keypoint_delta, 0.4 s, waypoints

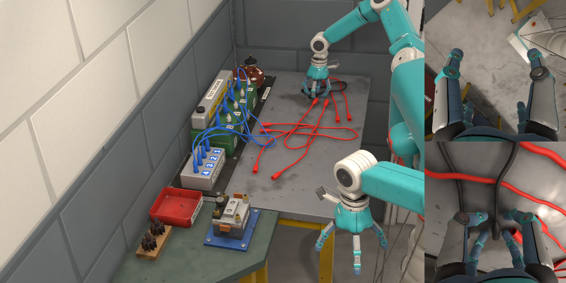R 318 1067 1902, -8 100 -4, -39 -7 -92, 39, tips 0 -26 123, 26 0 123, 0 27 124, -26 0 123. L 235 897 889, 0 100 1, 4 -1 100, 126, tips 0 73 123, 73 0 123, 0 -73 123, -73 0 123. Base. Camera 1881, -5 55 83, 100 9 0

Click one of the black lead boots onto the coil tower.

R498503498495500487507502514t500507500i493500500m500491499r508500500 L500500500
